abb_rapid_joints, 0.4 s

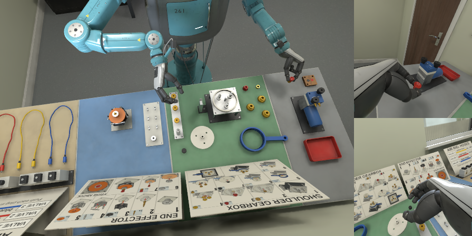R joints 86 45 -91 130 16 -79 153, 537 -101 1041, 53 62 -57, 76 -65 0, 32, tips 15 23 124, 24 70 125, 6 70 125. L joints -12 23 17 126 -6 -57 104, 454 447 903, 80 -15 -58, -19 -98 0, 2, tips 15 -34 124, 16 -58 126, 7 -45 64. Torso joints 302. Base. Camera 873 -107 1734, -33 -1 -94, 11 99 -5
T_ROB_R: MoveAbsJ [86.3,45.2,-91.1,129.8,15.6,-78.6,153.3], vmax, fine, tool0;
T_ROB_R: g_MoveTo 31.6;
T_ROB_R: Set_thumb [14.7,23.3,124.3];
T_ROB_R: Set_index [24.1,69.9,125.0];
T_ROB_R: Set_middle [6.3,69.8,125.3];
T_ROB_L: MoveAbsJ [-12.2,22.5,17.3,126.4,-6.0,-57.1,103.8], vmax, fine, tool0;
T_ROB_L: g_MoveTo 2.1;
T_ROB_L: Set_thumb [15.1,-33.9,124.1];
T_ROB_L: Set_index [15.8,-57.5,125.7];
T_ROB_L: Set_middle [6.6,-44.5,64.0];
Set_torso [301.6];
Set_base [0.0,0.0,0.0];

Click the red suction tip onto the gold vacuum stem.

T_ROB_R: MoveAbsJ [86.4,45.2,-91.0,129.8,15.7,-78.6,153.3], vmax, fine, tool0;
T_ROB_R: g_MoveTo 31.3;
T_ROB_R: Set_thumb [14.3,23.0,124.4];
T_ROB_R: Set_index [24.1,69.8,125.0];
T_ROB_R: Set_middle [6.3,69.3,125.3];
T_ROB_L: MoveAbsJ [-8.7,31.2,13.5,137.2,7.2,-66.4,98.8], vmax, fine, tool0;
T_ROB_L: g_MoveTo 0.0;
T_ROB_L: Set_thumb [17.2,-50.5,118.5];
T_ROB_L: Set_index [19.2,-39.7,118.8];
T_ROB_L: Set_middle [6.6,-45.0,62.6];
Set_base [0.0,-0.2,0.0];
